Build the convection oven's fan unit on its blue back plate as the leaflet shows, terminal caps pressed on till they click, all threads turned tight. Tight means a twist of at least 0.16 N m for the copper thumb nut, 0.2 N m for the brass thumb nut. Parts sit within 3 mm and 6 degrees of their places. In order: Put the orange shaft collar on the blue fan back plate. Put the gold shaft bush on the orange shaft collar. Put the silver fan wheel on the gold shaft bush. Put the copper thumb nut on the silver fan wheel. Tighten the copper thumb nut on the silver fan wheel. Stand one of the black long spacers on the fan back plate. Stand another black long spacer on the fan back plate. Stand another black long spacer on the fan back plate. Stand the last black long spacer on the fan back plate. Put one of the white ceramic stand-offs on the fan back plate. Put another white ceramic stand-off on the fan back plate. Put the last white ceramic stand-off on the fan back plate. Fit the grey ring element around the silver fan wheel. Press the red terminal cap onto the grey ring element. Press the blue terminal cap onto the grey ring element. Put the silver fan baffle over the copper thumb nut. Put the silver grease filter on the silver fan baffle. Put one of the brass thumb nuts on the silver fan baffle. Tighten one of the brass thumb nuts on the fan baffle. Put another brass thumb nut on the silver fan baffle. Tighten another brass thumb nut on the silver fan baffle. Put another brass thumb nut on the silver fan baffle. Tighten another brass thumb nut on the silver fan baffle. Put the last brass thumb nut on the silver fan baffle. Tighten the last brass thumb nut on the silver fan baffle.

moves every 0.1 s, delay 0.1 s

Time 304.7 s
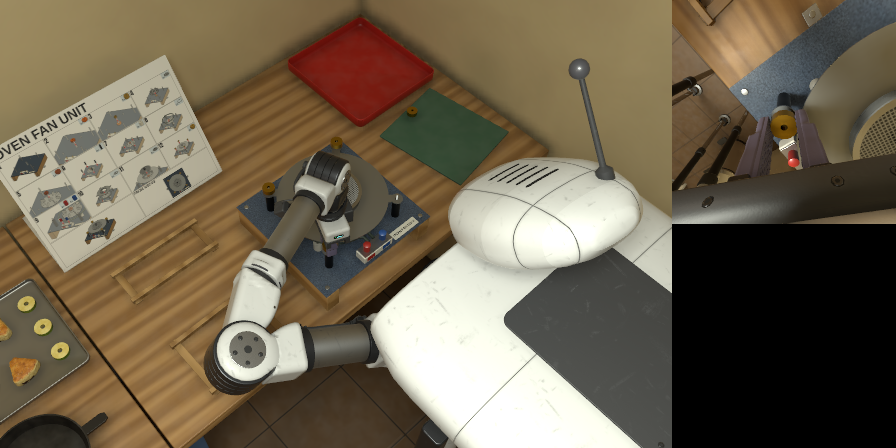C555 R497792442500600500477500597024e465734358

R500500499500564500500
R500500499500563500500e493528506
R500500499500563500500e495522505
R500500499500564500500e499506502
R500500499500564500500e500501500
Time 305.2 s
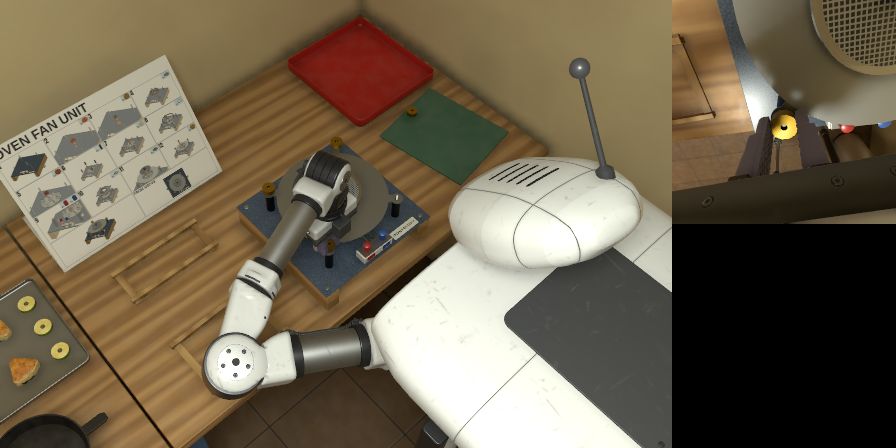C555 R497792442500600500578500563024e461747360

R500500499500564500500e501497499
R500500499500564500500e500500499
R500500499500564500500e501496498
R500500499500563500500
R500500499500563500500e500499498
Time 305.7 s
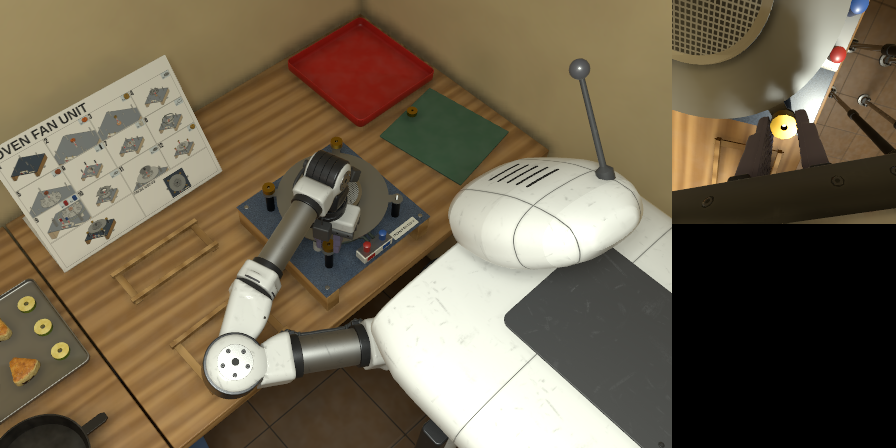C555 R497792442500600499590499456024e461747360

R500500499501564500500e500503498
R500500499501564500500e502495497
R500500499500564501500
R500500499500564501500e501497500
R500500499500564500500e500501499
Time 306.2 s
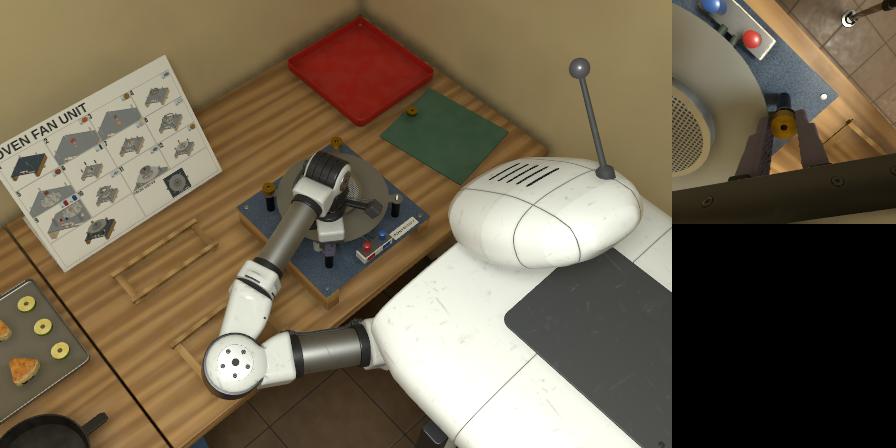C555 R498792442500600500500500400024e461748361

R500500500500563500500e501495498
R500500500500564500500e500500501
R500500500500564500500e500500501
R500500500500556500529e500499499
R500500500500514500500
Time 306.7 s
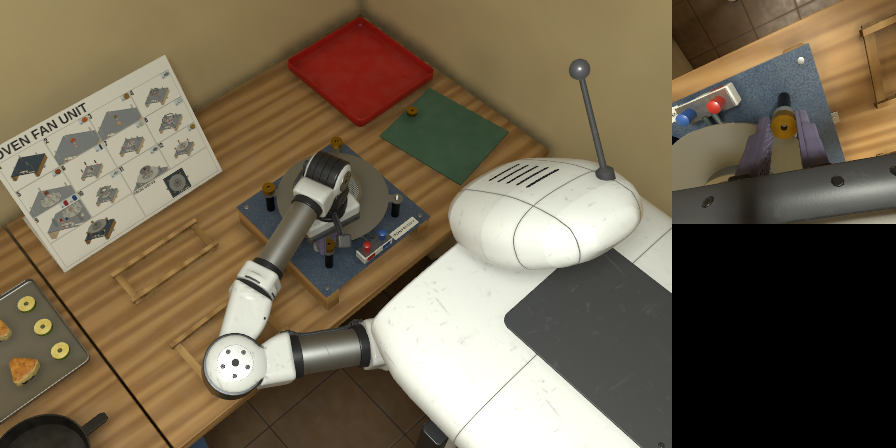C555 R497793442500600500410500457024e461748360

R500500500500468500500e505479494
R500500500500442500500
R500500500500436500500
R500500500500436500500
R500500500500436500500
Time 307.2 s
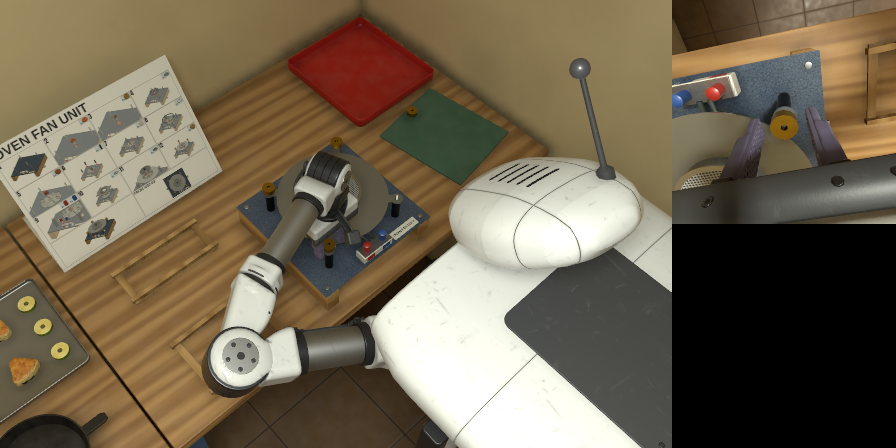C555 R498793442500600499428500431044e464738358

R500500500500437500500e508479496
R500500500501437500500e506488497
R500500500501436500500e501500498
R500500500500436499500e500499499
R500500500500436499500e499503501
